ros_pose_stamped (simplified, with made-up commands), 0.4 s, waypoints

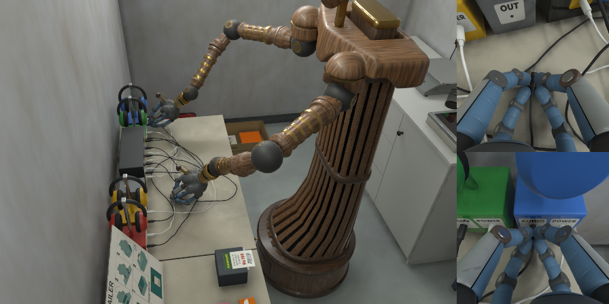R 858 -383 53, 80 1 -60, -42 -71 -57, 5, tips 0 -12 180, 13 0 179, 0 13 179, -13 0 179. L 754 186 24, 67 -17 -72, 31 -81 49, 16, tips 0 18 179, 18 0 179, 1 -18 178, -18 1 178. Base. Camera 723 1539 1381, -12 -76 -63, -99 15 1
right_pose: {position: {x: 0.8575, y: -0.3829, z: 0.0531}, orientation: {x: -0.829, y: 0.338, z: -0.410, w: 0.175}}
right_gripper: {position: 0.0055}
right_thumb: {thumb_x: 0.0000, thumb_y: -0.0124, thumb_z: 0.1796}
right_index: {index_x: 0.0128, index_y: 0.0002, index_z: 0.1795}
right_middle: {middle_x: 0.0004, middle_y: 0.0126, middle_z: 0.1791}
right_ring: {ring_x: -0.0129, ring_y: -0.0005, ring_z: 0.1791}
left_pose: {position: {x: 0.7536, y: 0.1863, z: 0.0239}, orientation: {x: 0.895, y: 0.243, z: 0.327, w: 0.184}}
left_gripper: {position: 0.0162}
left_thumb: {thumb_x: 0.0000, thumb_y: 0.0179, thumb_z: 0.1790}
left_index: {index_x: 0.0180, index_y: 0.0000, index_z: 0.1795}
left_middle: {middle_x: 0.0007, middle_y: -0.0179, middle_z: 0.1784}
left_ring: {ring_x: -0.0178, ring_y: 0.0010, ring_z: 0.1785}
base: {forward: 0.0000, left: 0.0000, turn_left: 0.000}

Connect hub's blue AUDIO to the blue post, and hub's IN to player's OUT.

right_pose: {position: {x: 0.8691, y: -0.3844, z: 0.0537}, orientation: {x: -0.825, y: 0.337, z: -0.418, w: 0.176}}
right_gripper: {position: 0.0000}
right_thumb: {thumb_x: 0.0000, thumb_y: -0.0116, thumb_z: 0.1792}
right_index: {index_x: 0.0120, index_y: -0.0004, index_z: 0.1785}
right_middle: {middle_x: -0.0186, middle_y: -0.0234, middle_z: 0.1511}
right_ring: {ring_x: 0.0251, ring_y: 0.0195, ring_z: 0.1471}
left_pose: {position: {x: 0.7519, y: 0.1866, z: 0.0183}, orientation: {x: 0.895, y: 0.244, z: 0.326, w: 0.184}}
left_gripper: {position: 0.0083}
left_thumb: {thumb_x: 0.0000, thumb_y: 0.0120, thumb_z: 0.1771}
left_index: {index_x: 0.0107, index_y: 0.0000, index_z: 0.1764}
left_middle: {middle_x: -0.0001, middle_y: -0.0124, middle_z: 0.1768}
left_ring: {ring_x: -0.0119, ring_y: 0.0002, ring_z: 0.1768}
base: {forward: 0.0001, left: 0.0000, turn_left: 0.000}
